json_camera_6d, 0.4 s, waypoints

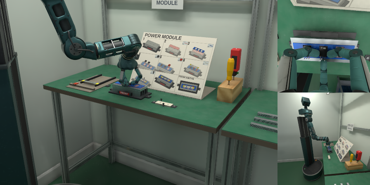R -50 -38 1429, 4 90 43, 48 36 -80, 21, tips 0 -21 137, 16 9 136, -15 9 136. Base. Camera 1303, -1 -94 -34
{"arm": {"position": [-0.050, -0.038, 1.429], "rotation": [0.874, -0.242, 0.421, 0.484, 0.360, -0.798], "gripper": 0.021, "thumb": [0.000, -0.021, 0.137], "index": [0.016, 0.009, 0.136], "middle": [-0.015, 0.009, 0.136]}, "base": [0.000, 0.000, 0.000]}

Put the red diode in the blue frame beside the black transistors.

{"arm": {"position": [-0.052, -0.053, 1.426], "rotation": [0.873, -0.241, 0.425, 0.487, 0.359, -0.797], "gripper": 0.028, "thumb": [0.000, -0.023, 0.137], "index": [0.019, 0.011, 0.136], "middle": [-0.019, 0.011, 0.136]}, "base": [0.000, 0.000, 0.000]}
